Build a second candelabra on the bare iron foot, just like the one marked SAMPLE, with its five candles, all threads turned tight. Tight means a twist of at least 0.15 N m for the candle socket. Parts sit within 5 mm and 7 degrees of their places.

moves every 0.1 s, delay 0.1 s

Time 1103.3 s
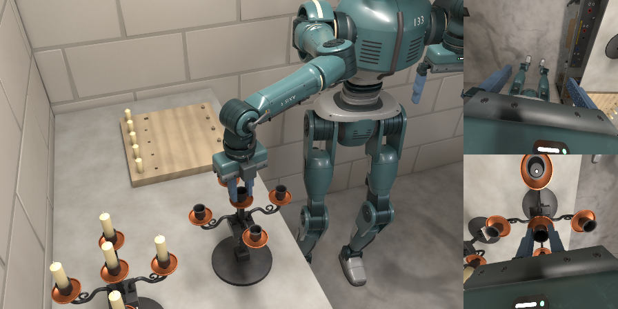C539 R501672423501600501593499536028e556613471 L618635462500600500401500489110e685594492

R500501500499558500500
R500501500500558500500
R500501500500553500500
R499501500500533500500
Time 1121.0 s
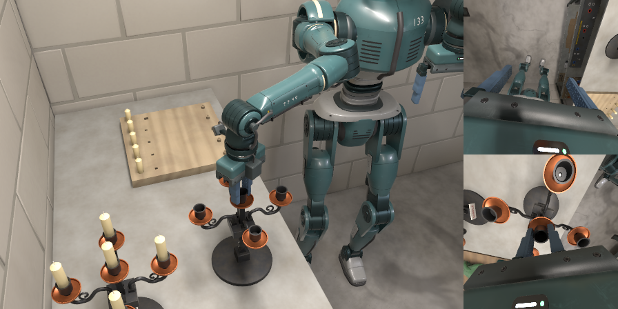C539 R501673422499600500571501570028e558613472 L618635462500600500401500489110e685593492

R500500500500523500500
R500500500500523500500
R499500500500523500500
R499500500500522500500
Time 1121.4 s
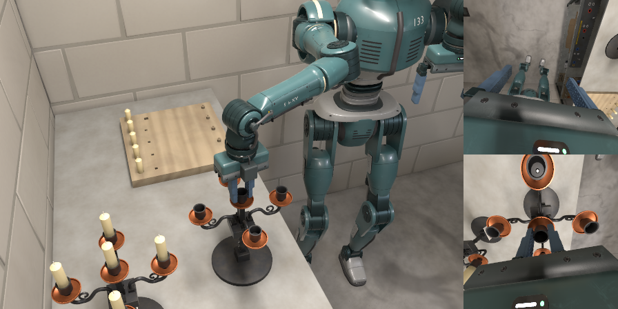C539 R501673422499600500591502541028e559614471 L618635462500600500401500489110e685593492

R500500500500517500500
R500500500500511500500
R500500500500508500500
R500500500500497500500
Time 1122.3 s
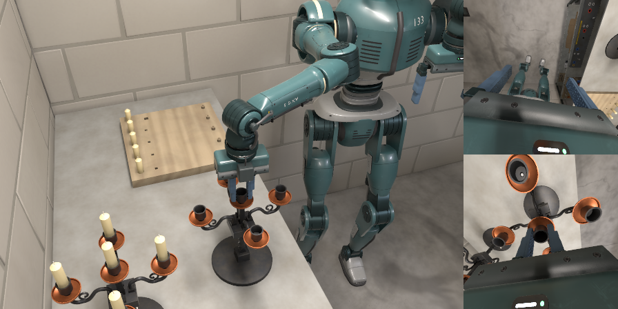C539 R501673422498600500597502523027e559615471 L618635462500600500401500489110e685593492

R500500500500511500500
R500500500500508500500
hold
hold
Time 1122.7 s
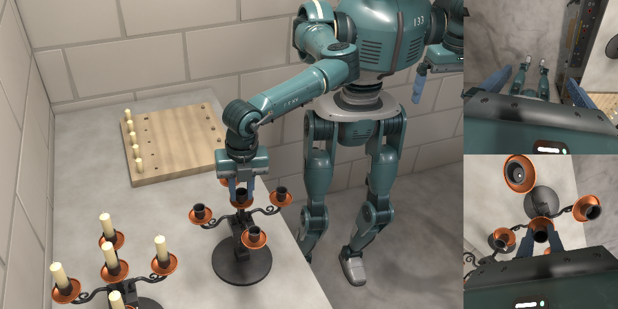C539 R501673422498600500599502513027e559615471 L618635462500600500401500489110e685593492

R500500500500498500500
R500500500500496500500
R500500500500496500500
hold
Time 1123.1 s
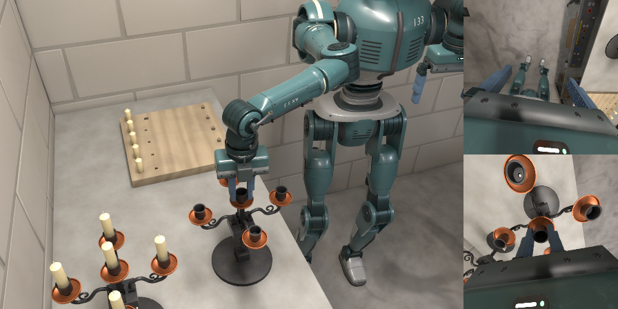C539 R501673422499600500599501516027e559615471 L618635462500600500401500489110e685593492

hold
R500500500500500500513
hold
hold
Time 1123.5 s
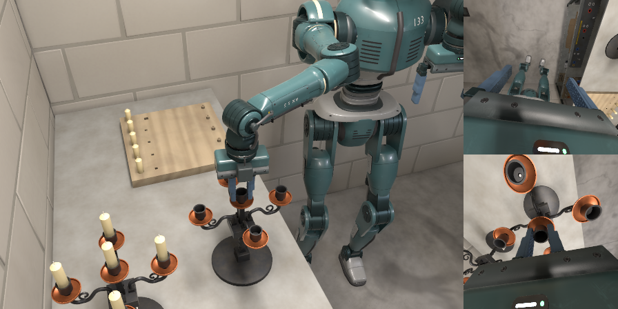C539 R501673422498600500598502517031e559615471 L618635462500600500401500489110e685593492

hold
R500498500
R500487500
R499474501
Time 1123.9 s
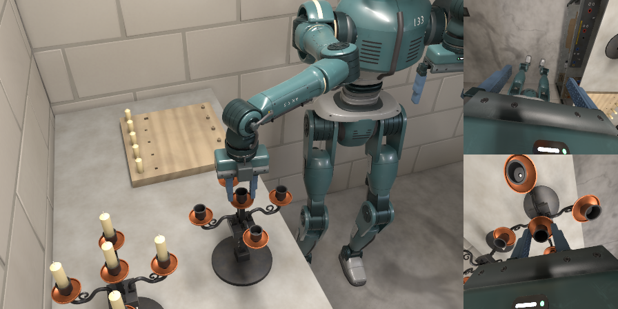C539 R501672422499600500598501517040e559615471 L618635462500600500401500489110e685593492

R494467507501498500500
R488470515502497500500
R476490527502496500500
R465510539503495501500
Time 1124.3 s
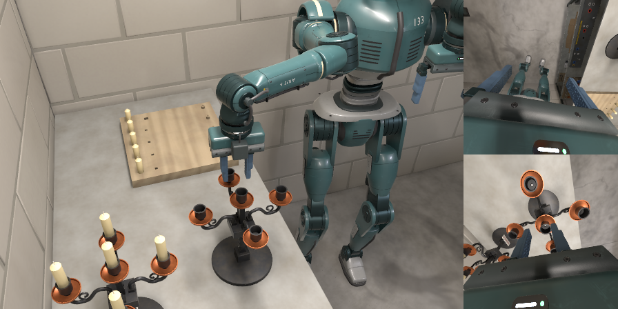C539 R497659427498600501598501521040e557609472 L618635462500600500401500489110e685593492

R461520545504495501500
R462522545504495501500
R462523545503495501500e480504499
R462522544503495501500
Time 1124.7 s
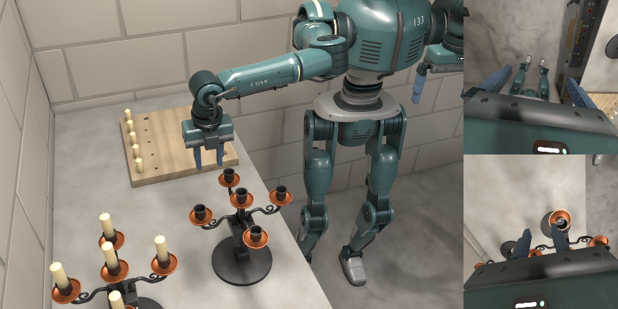C539 R480668447497600506596501528040e552611472 L618635462500600500401500489110e685593492

R461522545504495501500
R461522544504495501500
R461522545503495501500
R462522545503495502500
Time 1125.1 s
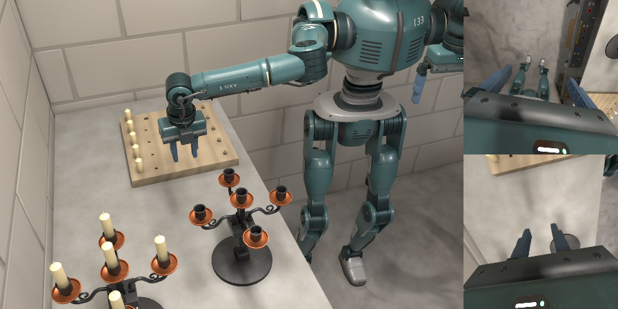C539 R463678467495599511593500536040e540614472 L618635462500600500401500489110e685594492

R461522545503495502500
R461522544503495502500
R461523544503495502500
R461522544503495502500
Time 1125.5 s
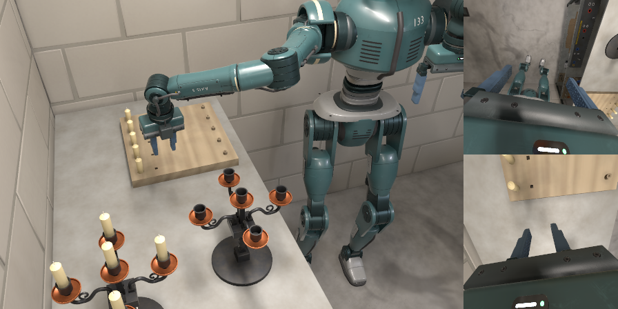C539 R445688487492598515590500543040e525619475 L618635462500600500401500489110e685594492

R461522545503495502500
R462522544503495502500
R463521542503496502500
R465519539503496502500
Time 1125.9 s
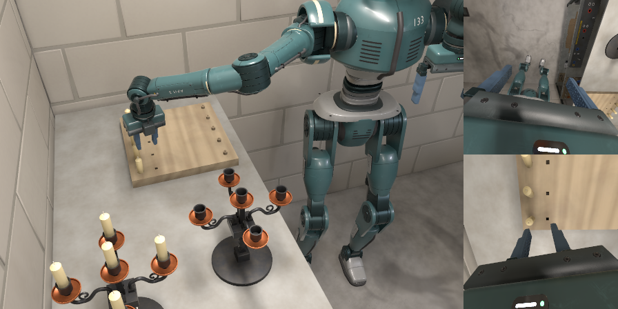C539 R428698506489597520587500550040e508627483 L618635462500600500401500489110e685594492

R473514530502496502500
R481510521
R491505510500499501500
R497501503
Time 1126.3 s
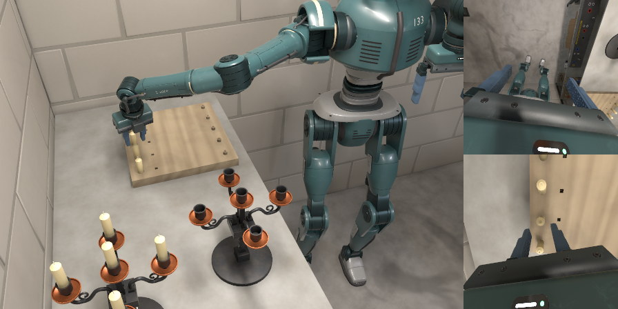C539 R417704519487597521585500553040e497632493 L618635462500600500401500489110e685594492

hold
hold
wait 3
R501507500501500500493
R501515501
